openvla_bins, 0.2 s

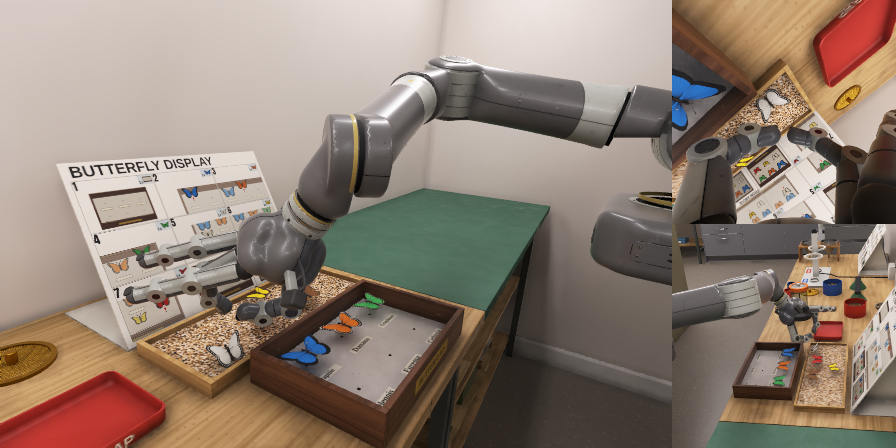R -143 121 548, -59 70 41, -79 -40 -46, 7, tips 0 -16 158, 30 125 157, 0 14 160, -30 125 157. Base. Camera 1156, 5 -96 -26

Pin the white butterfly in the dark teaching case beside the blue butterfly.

129 133 129 163 95 106 12 128 128 128 128 128 128 128 128 128 128 128 128 128 128 128
